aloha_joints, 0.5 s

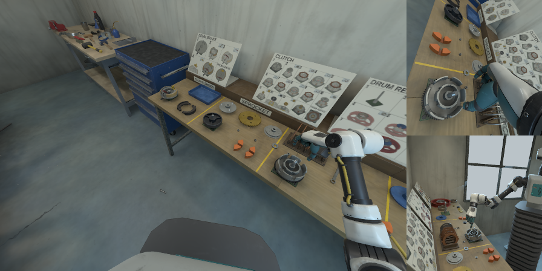R joints 18 36 102 48 -78 -22, 513 -372 140, 8 -7 -99, 87 48 4, 49, tips 15 2 124, 15 89 125, 6 43 74, -10 40 65, -22 39 60. Torso joints 428. Base. Camera 69 6 678, 65 10 -75, 15 -99 0
[0.310, 0.637, 1.778, 0.844, -1.369, -0.378, 0.51, 0.015, 0.002, 0.124, 0.015, 0.089, 0.125, 0.006, 0.043, 0.074, -0.010, 0.040, 0.065, -0.022, 0.039, 0.060, 0.428, 0.000, 0.000, 0.000]

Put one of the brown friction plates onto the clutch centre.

[0.649, 0.480, 1.325, 0.808, -1.229, -1.028, 0.18, 0.015, 0.023, 0.124, 0.015, 0.064, 0.126, 0.006, 0.043, 0.075, -0.010, 0.040, 0.065, -0.021, 0.039, 0.059, 0.428, 0.000, 0.000, 0.000]
